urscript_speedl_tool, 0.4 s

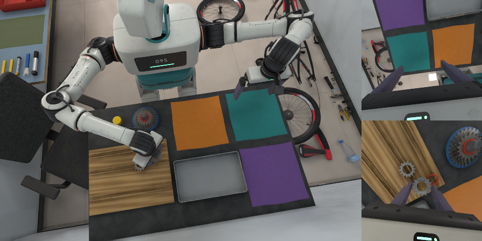R -137 871 131, 0 100 -1, 50 1 86, 66. L 267 721 349, 0 100 0, -99 0 -15, 128. Base. Camera 939, -2 95 32, 100 3 0

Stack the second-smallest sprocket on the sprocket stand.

speedl(in_tool([0.112, 0.104, -0.051, -0.01, 0.01, -0.61]), a=5) # right
rq_move(142) # right
speedl(in_tool([0.000, 0.000, 0.000, 0.00, 0.00, 0.00]), a=5) # left
rq_move(0) # left
set_base([0.000, 0.000, 0.000])
